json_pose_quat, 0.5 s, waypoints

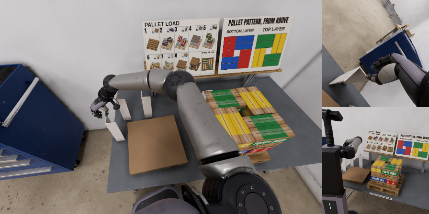R 556 95 255, 0 0 -100, 12 99 0, 14, tips 13 26 105, 18 52 106, 4 52 106, -11 53 102. Base. Head -23 53. Camera 120 -30 789, 56 -24 -80, -39 -92 0
{"arm": {"position": [0.556, 0.095, 0.255], "rotation": [0.000, -0.061, -0.998, 0.002], "gripper": 0.014, "thumb": [0.013, 0.026, 0.105], "index": [0.018, 0.052, 0.106], "middle": [0.004, 0.052, 0.106], "ring": [-0.011, 0.053, 0.102]}, "base": [0.000, 0.000, 0.000], "head": [-0.401, 0.921]}

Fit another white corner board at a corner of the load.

{"arm": {"position": [0.552, 0.096, 0.216], "rotation": [0.001, -0.054, -0.999, -0.001], "gripper": 0.025, "thumb": [0.012, 0.021, 0.105], "index": [0.018, 0.058, 0.106], "middle": [0.004, 0.058, 0.106], "ring": [-0.011, 0.059, 0.102]}}
